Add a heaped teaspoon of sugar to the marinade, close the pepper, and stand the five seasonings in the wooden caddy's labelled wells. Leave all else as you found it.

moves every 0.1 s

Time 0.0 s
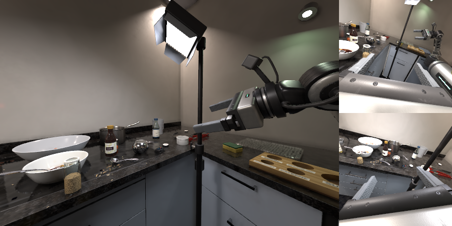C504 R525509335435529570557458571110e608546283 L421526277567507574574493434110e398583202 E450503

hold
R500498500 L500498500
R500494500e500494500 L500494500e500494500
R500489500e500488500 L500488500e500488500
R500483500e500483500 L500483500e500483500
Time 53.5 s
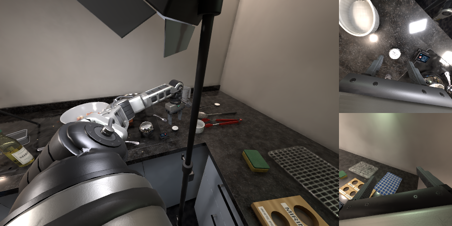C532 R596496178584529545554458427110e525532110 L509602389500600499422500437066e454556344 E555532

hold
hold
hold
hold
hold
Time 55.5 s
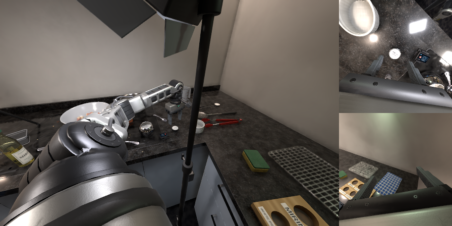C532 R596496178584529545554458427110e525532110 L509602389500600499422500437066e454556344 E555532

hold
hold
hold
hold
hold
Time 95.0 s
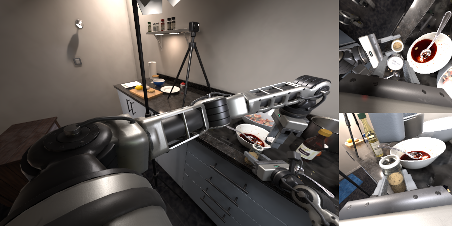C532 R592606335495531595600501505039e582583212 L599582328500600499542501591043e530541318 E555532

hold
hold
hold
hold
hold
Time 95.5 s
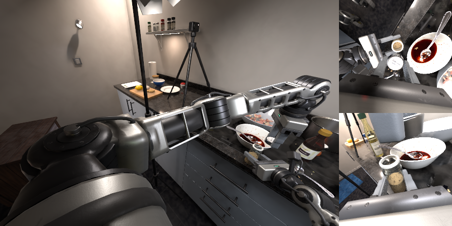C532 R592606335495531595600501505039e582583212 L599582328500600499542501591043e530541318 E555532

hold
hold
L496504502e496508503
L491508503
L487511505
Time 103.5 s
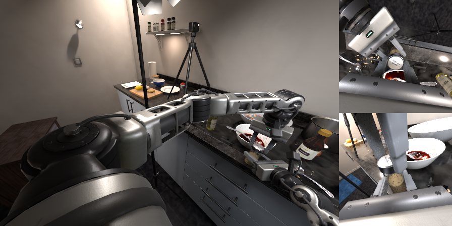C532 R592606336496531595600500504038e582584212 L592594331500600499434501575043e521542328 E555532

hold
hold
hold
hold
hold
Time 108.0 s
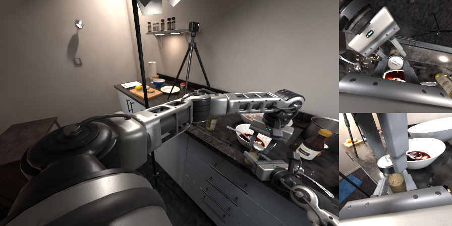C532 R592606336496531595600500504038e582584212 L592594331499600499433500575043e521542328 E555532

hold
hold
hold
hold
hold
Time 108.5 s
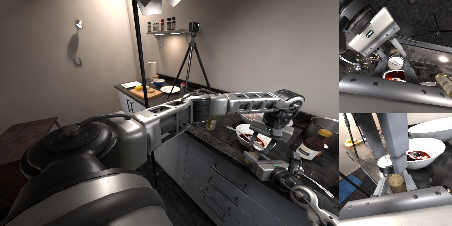C532 R592606336496531595600500504038e582584212 L592594331499600499433500575043e521542328 E555532

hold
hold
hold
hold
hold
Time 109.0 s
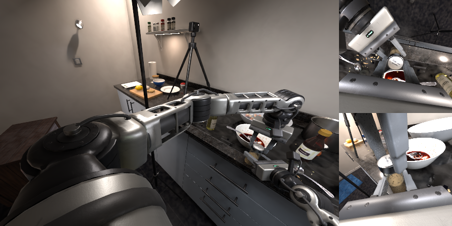C532 R592606336496531595600500504038e582584212 L592594331499600499433500575043e521542328 E555532

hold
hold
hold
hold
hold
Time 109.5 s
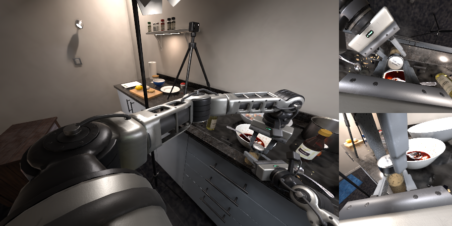C532 R592606336496531595600500504038e582584212 L592594331499600499433500575043e521542328 E555532

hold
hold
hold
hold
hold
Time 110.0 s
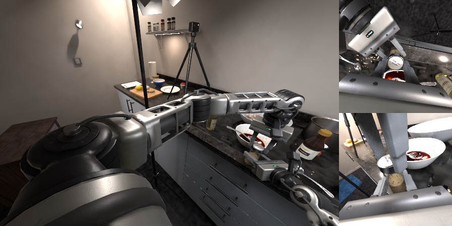C532 R592606336496531595600500504038e582584212 L592594331499600499433500575043e521542328 E555532

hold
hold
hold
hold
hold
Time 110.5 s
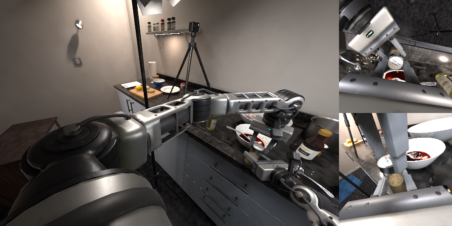C532 R592606336496531595600500504038e582584212 L592594331499600499433500575043e521542328 E555532

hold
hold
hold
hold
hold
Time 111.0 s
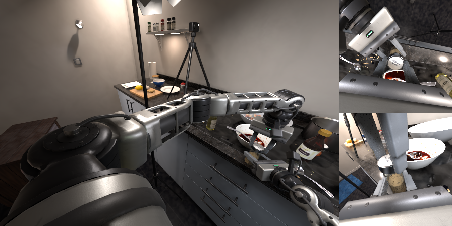C532 R592606336496531595600500504038e582584212 L592594331499600499433500575043e521542328 E555532

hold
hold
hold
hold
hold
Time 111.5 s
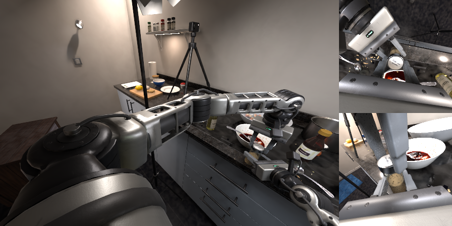C532 R592606336496531595600500504038e582584212 L592594331499600499433500575043e521542328 E555532

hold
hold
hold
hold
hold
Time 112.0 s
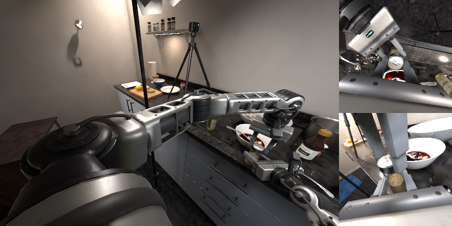C532 R592606336496531595600500504038e582584212 L592594331499600499433500575043e521542328 E555532

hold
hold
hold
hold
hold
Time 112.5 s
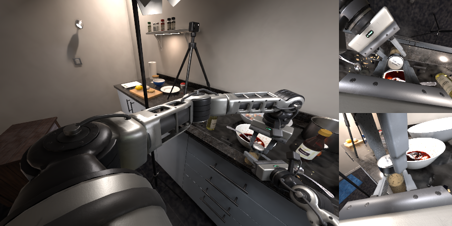C532 R592606336496531595600500504038e582584212 L592594331499600499433500575043e521542328 E555532

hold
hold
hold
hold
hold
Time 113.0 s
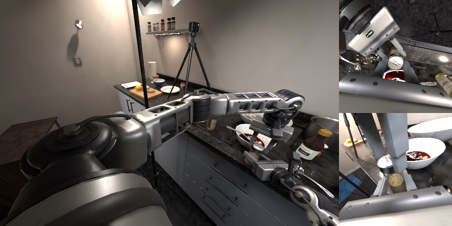C532 R592606336496531595600500504038e582584212 L592594331499600499433500575043e521542328 E555532

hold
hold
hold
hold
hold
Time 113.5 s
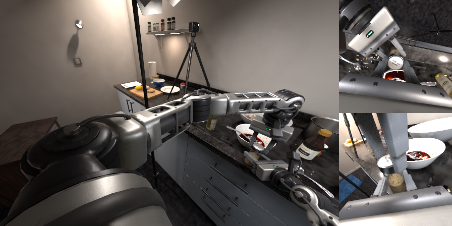C532 R592606336496531595600500504038e582584212 L592594331499600499433500575043e521542328 E555532

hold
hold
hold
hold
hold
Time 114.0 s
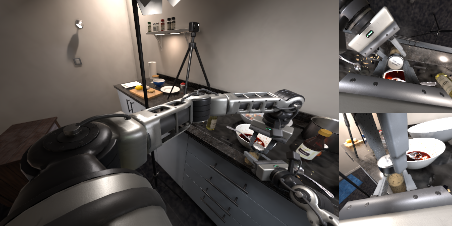C532 R592606336496531595600500504038e582584212 L592594331499600499433500575043e521542328 E555532

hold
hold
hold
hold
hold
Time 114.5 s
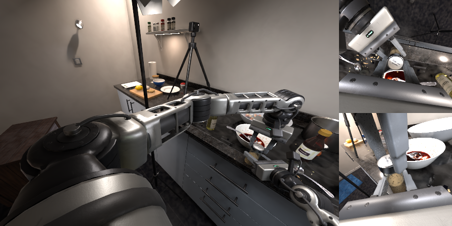C532 R592606336496531595600500504038e582584212 L592594331499600499433500575043e521542328 E555532

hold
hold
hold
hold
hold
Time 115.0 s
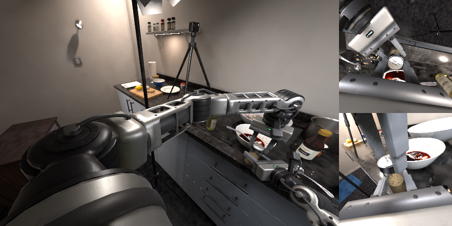C532 R592606336496531595600500504038e582584212 L592594331499600499433500575043e521542328 E555532

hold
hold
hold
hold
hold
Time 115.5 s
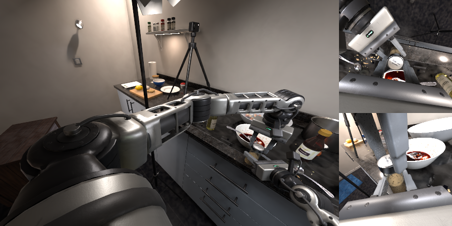C532 R592606336496531595600500504038e582584212 L592594331499600499433500575043e521542328 E555532

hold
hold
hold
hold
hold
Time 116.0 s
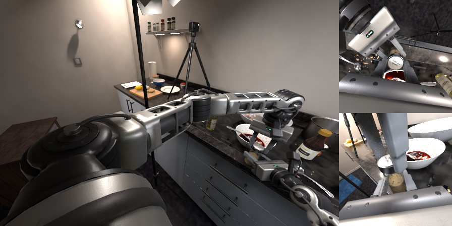C532 R592606336496531595600500504038e582584212 L592594331499600499433500575043e521542328 E555532

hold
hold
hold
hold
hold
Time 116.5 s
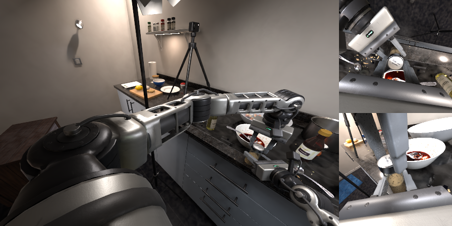C532 R592606336496531595600500504038e582584212 L592594331499600499433500575043e521542328 E555532

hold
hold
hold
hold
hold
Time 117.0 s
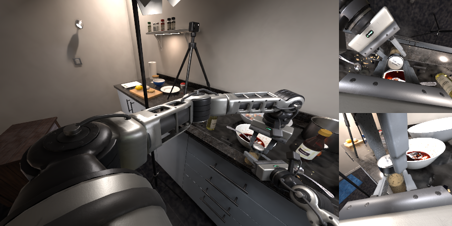C532 R592606336496531595600500504038e582584212 L592594331499600499433500575043e521542328 E555532

L501500500500500500521
hold
hold
hold
hold
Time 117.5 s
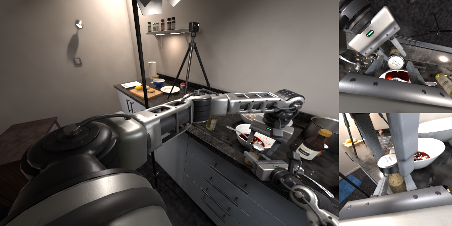C532 R592606336496531595600500504038e582584212 L593594331499600499433500575064e521542328 E555532

hold
hold
hold
L499500500
L498495501
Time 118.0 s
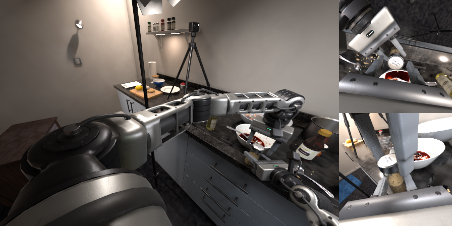C532 R592606336496531595600500504038e582584212 L592594331499600499433500575064e521542328 E555532

L496488502
L494477503
L491469504
L490465504
L490467505
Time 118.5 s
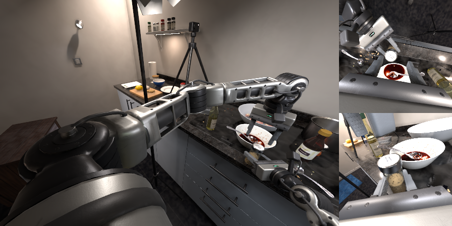C532 R592606336496531595600500504038e582584212 L588579333500600499433501575064e518537331 E555532

R500494497 L492474504
R499487494 L495482503500498500500
R498479489 L498491501500480500500
R496476484 L499497500500458501500
R496479474500499500500 L499500500500447501500
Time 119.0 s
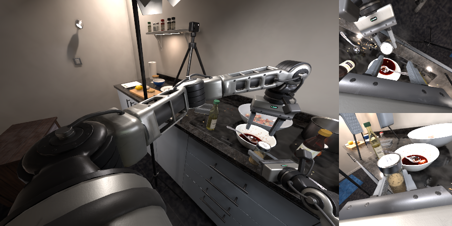C532 R591597330496531595600500504038e583585207 L586573334499600499409500542064e516533333 E555532

R495486464500497500500 L500500499500445501500
R495492455500496500500 L500500499500445500500
R495497449501496500500 L501500500501445500500
R495499446501496500500 L500500500501445501500
R495499445500495500500 L500500500500445501500
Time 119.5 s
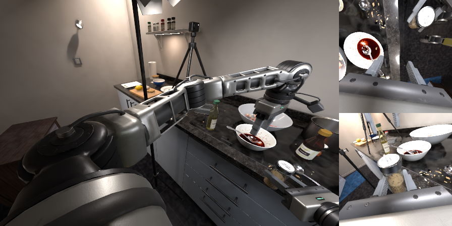C532 R589594304490531595599500510038e588587183 L586573334499600499417499445064e516534332 E555532

R496499445500495501500 L500500500500445500500
R497499445500496501500 L499500500500447500500
R499498445 L496501502500463500500
R500498445 L491501505500481499505
R503499446 L483502508499488498500
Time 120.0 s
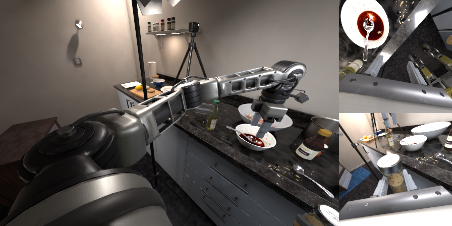C532 R588594274486531594599501514038e588576154 L584573335501600499469499405069e514535334 E555532

R506498446 L477504511499486497507
R508498447501502500500 L473505514499484497500e469513517
R510499448501504500500e480467457 L472504515499484497504
R510499457500504500500e484468467 L475503512500486498500
R510499468500504499500e488473477 L481503509500489498500
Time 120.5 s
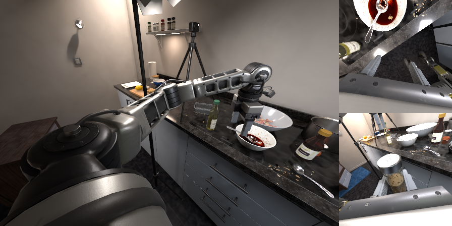C532 R592593248490531595599501510038e580559130 L570575342507600499496499400077e498540343 E555532

R510499473500504500500e490477483 L485503508500491498500
R509500474500504500500e490477485 L485502508500491498504
R508499476500503500500e490480487 L486502507500492499500
R507499479500503500500e489486489 L488502507500493499500
R507500481500503500500 L489502506500493499500
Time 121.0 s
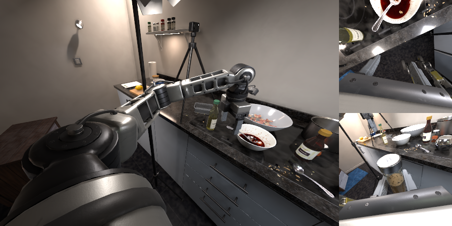C532 R596592236496531595600501504038e574548122 L563576346510600500512499401081e489542346 E555532

R508499481500503500500 L489501506500493499500
R508499481501504500500 L488501506500493499500
R510499476501505500500e469512487 L485502507500491498504
R515498463500508500500e454518485 L478504512501487497500
R519499452499511500500e444522487 L472504515501483497504
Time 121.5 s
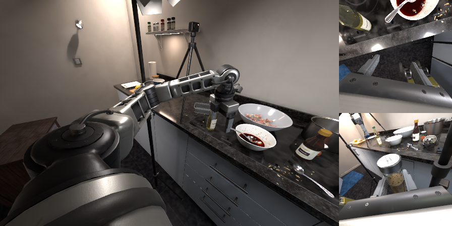C532 R602592220506531595600501493038e559552115 L554578351513599504531499405089e479543347 E555532

R521500448500513499500e442525493 L469504516501482497500
R523500448500514499500e446528500 L469504517502482497504
R524500448500516500500e453529507 L469505517502482497500
R525500449500517500500e460529512 L469504517502482497504
R525501450501518500500e467529516 L468504517502482497500
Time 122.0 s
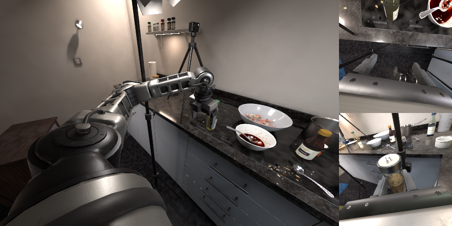C532 R615592192533531589594500466038e532566116 L537580359517598512561499421097e459542347 E555532

R525502452501519500500e475526516 L468505517502481497504
R525502454500519500500e483515510 L468505517502481498500
R525501455500519500500 L469504517503482498504
R524502455500519500500 L469504517503482498500
R522502456500518500500 L469505516503482499504
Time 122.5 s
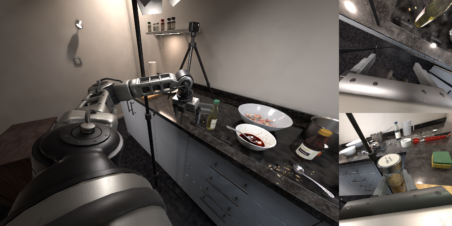C532 R628593167561531572576500435038e523573121 L520582369515596522584499446109e442539343 E555532

R521502459500517500500 L470504516503483499500
R519501464500515500500 L474503514503486499500
R513501474500511500500 L481502510502490499500
R508500485500507499500 L489502505501494500500
R503500494 L496501502
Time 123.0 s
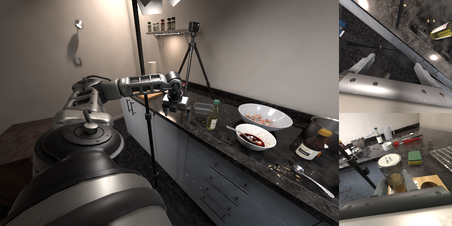C532 R635594153575531558561500421038e522573121 L509583374511595529593500464109e434536339 E555532

R501500498500501500500 L499500501500499500500
R500500500
L500500500
hold
hold
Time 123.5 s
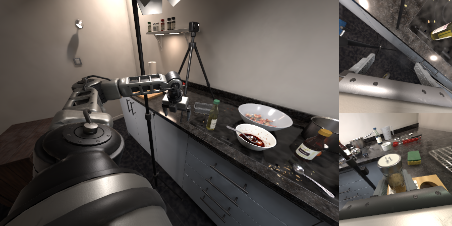C532 R635594153575531558561500421038e522573121 L509583374511595529593500464109e434536339 E555532

hold
hold
hold
hold
hold
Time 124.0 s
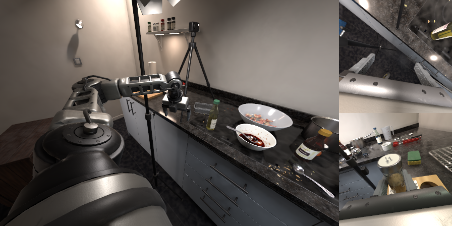C532 R635594153575531558561500421038e522573121 L509583374511595529593500464109e434536339 E555532

hold
hold
hold
hold
hold
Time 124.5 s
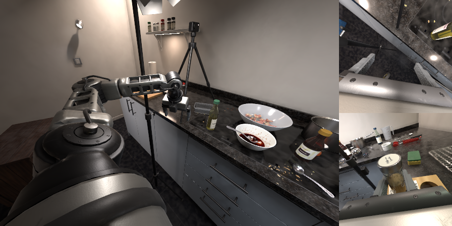C532 R635594153575531558561500421038e522573121 L509583374511595529593500464109e434536339 E555532

hold
hold
hold
hold
hold
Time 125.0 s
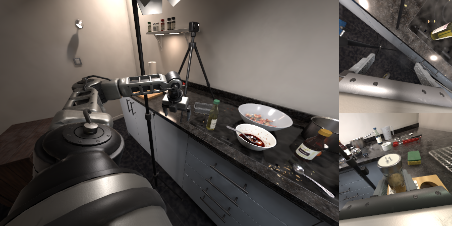C532 R635594153575531558561500421038e522573121 L509583374511595529593500464109e434536339 E555532

hold
hold
R500502499
R500505499
R500506499
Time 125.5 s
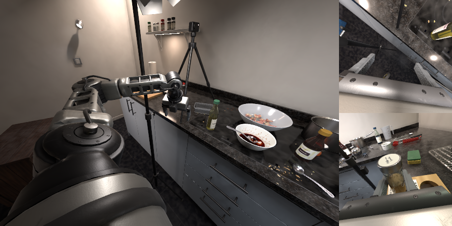C532 R635596152575531558561500421038e522574121 L509583374511595529593500464109e434536339 E555532

R501505499
R501505499
R500506500
R500506500
R500505500
